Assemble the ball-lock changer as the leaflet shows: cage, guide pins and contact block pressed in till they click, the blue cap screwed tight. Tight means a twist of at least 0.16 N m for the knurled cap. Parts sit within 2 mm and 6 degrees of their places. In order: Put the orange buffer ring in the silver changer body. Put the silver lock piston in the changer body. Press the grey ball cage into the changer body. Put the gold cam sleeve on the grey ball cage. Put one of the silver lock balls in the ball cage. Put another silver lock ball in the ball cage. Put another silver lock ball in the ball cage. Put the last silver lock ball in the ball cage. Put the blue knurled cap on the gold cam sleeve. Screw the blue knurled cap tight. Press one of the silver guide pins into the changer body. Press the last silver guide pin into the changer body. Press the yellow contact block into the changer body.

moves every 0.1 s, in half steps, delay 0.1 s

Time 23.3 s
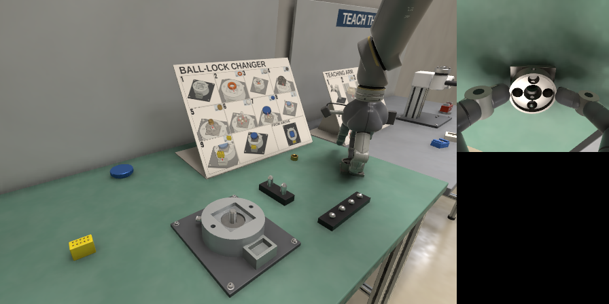C525 R586580400500600500535500594052t500461662i530624657m500537663r470624658e566452323

Rt500515498i500492506m500476492r500491508
Rt500517495i500492506m500478489r500493506
Rt500518492i500492506r500494504
Ri500492505r500495504
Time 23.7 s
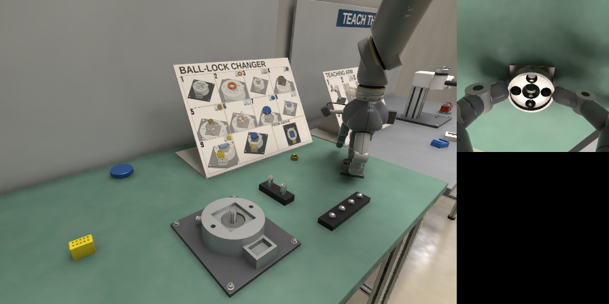C525 R586580400500600500535500594050t500460667i530616664m500533663r470614666e566452323

Ri500492505r500497502
Rt500517493i500492505
R500486500i500492505
R499466499500502500500i500492505m500478491r500498501
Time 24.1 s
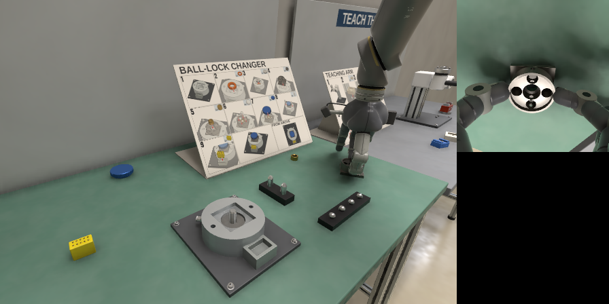C525 R586580400500600500535500594050t500461666i530606671m500534662r470608670e566452323

R490444494500506500500
R478424483500508500500t500516494i500496502r500497502
R457424470500510500500r500496502
R435444453500512500500
